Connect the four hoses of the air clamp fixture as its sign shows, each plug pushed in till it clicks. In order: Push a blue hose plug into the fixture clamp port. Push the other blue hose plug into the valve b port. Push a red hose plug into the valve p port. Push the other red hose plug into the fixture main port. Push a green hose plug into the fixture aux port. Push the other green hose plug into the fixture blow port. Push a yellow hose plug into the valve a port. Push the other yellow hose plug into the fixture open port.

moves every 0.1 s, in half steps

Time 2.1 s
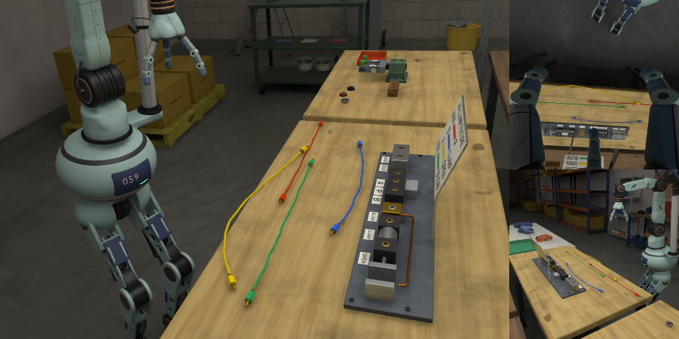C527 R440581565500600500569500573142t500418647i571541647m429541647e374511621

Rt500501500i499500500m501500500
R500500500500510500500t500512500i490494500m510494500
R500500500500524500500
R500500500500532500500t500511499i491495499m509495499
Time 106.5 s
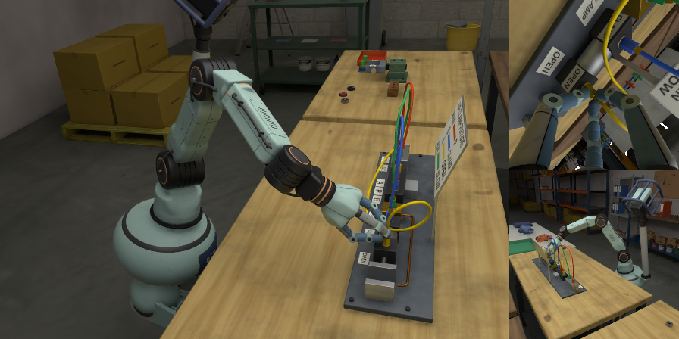C527 R555649468576564496564423497010t500484647i510505647m490505646e468582542

Rt500489500i516510500m484510500
Ri518511499m482511500
Ri512507500m489506500
Ri503501500m497501500
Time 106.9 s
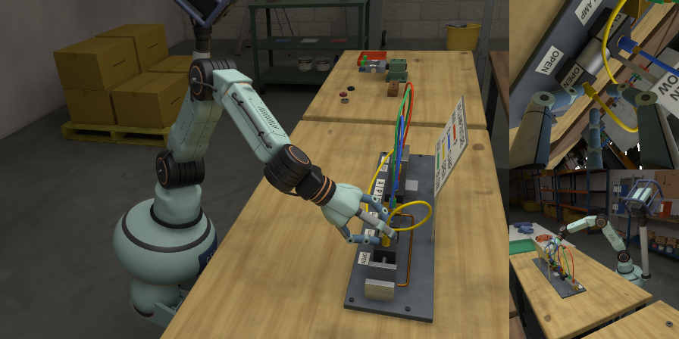C527 R555649468577564496564423497041t500474647i526515646m474515646e468582542

Rm502499500
R497500500i498498500
R489496501i498499500m501499500
R478488503
R459476503
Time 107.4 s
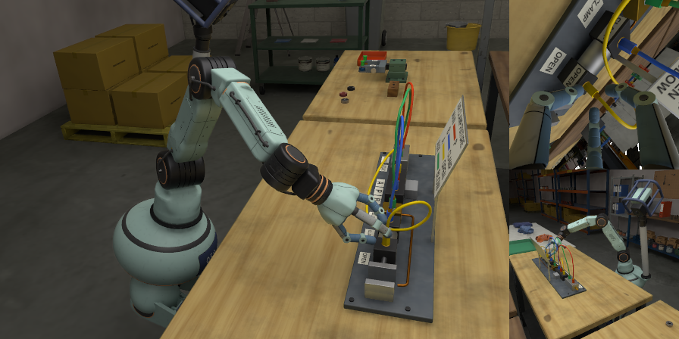C527 R553648468577564496564423497038t500473647i524514646m476514646e467581544

R445464502
R432448499
R424434493
R426424484
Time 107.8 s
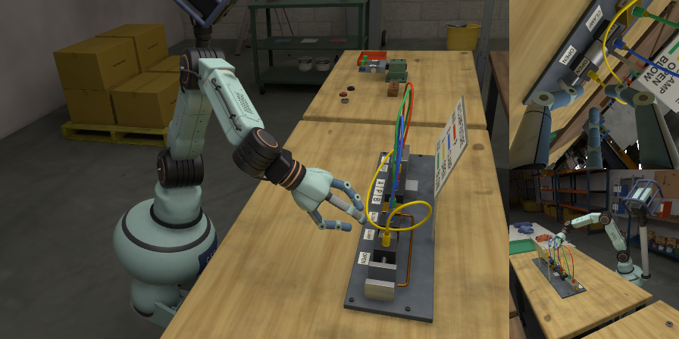C527 R538637467577564496564423497038t500473647i523513646m476514646e461577549

R431418478
R443422475
R453430475
R465444480
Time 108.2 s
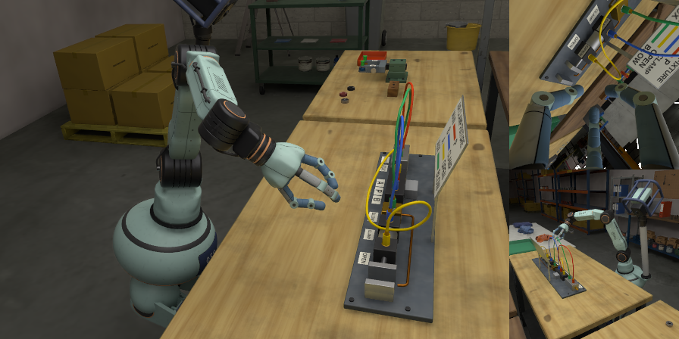C527 R525620462577564496564423497038t500473647i523513646m476514646e457575549

R475458483
R488478490
hold
hold
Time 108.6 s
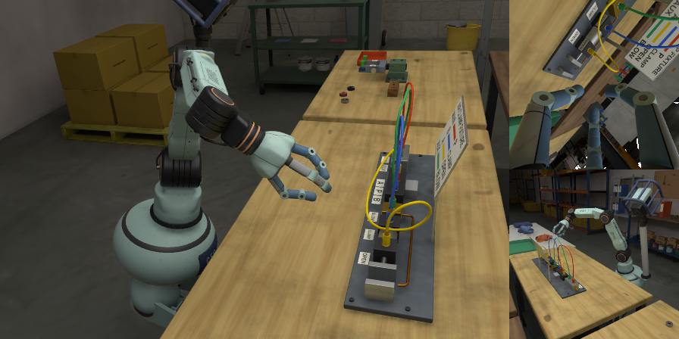C527 R522614460576564496564423497038t500473647i523513646m476514646e456576547

hold
hold
hold
hold
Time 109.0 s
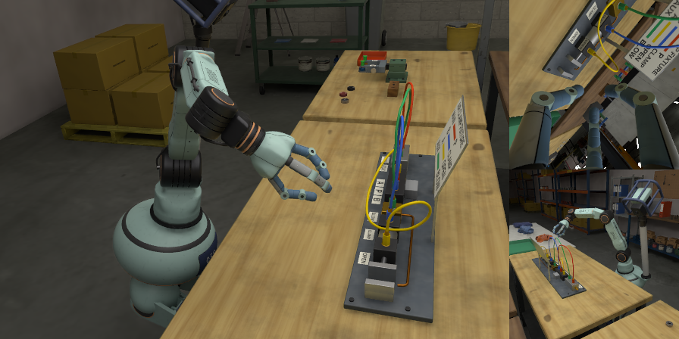C527 R522614460577564496564423497038t500473647i523513646m476514646e456576547

hold
hold
hold
hold
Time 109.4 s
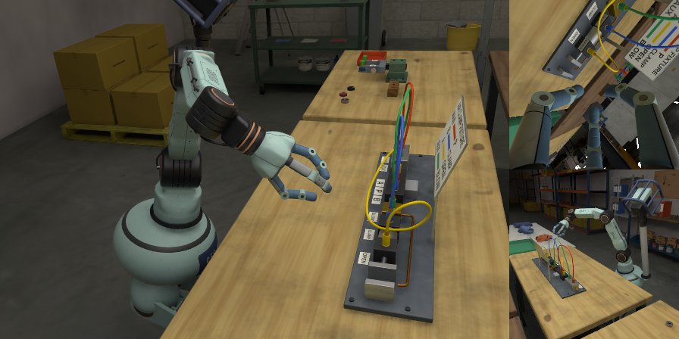C527 R522614460577564496564423497038t500473647i523513646m476514646e456576547

done
